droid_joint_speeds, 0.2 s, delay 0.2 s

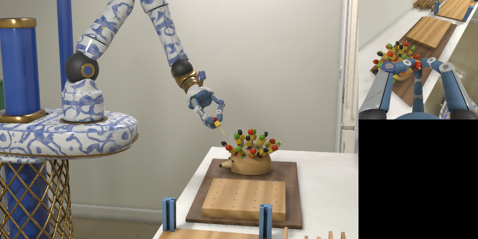R joints -45 31 -28 133 88 -41 106, 508 -50 162, 54 -65 -53, -82 -25 -52, 15, tips 0 -16 147, 13 8 146, -13 8 147. Torso joints 571. Base. Camera 765 -1654 503, -22 95 -20, 98 22 -1

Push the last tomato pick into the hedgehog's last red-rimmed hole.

[-0.02, 0.32, 0.10, -0.18, 0.03, -0.04, 0.20, 1.00, 0.000, 0.000, 0.000, 0.000, 0.000, 0.000, 0.000, 0.000, 0.000, 0.000, 0.000, 0.000, 0.00]
